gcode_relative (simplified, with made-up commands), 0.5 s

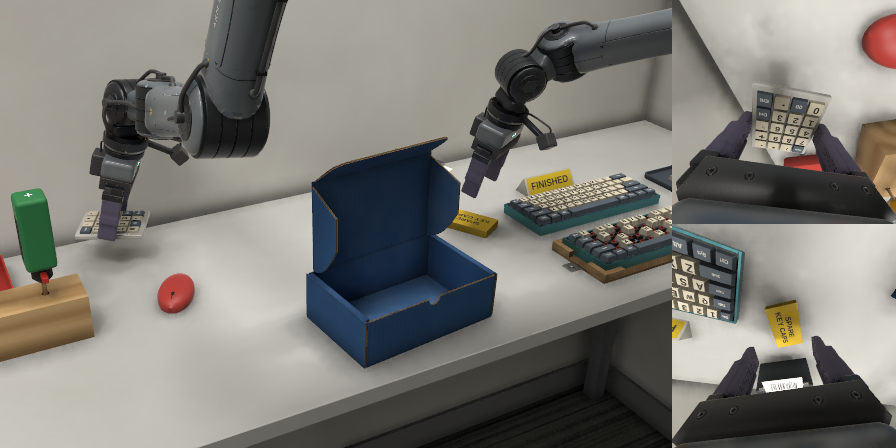R 274 -289 895, 22 9 -97, -38 92 0, 75. L 517 304 876, 12 21 -97, -86 51 0, 85. Base. Camera -701 687 1518, 73 -50 -47, -56 -83 1

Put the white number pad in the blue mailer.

T2 G91 G1 X-99.7 Y-22.9 Z14.6 A0.0 B-0.2 C-9.6 S78.1
